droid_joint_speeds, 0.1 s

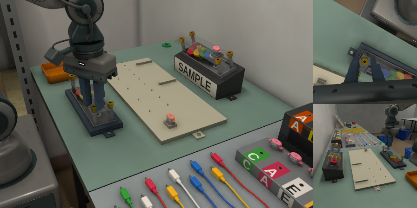R joints -11 -21 -27 137 -10 62 -42, 284 -94 898, 0 0 -100, -54 84 0, 23. Torso joints 333. Camera 112 -695 1275, 41 74 -53, 88 -48 1

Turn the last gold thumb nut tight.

[-0.64, -0.14, -0.47, -0.01, -0.24, 0.08, -1.95, 0.79, -0.002]
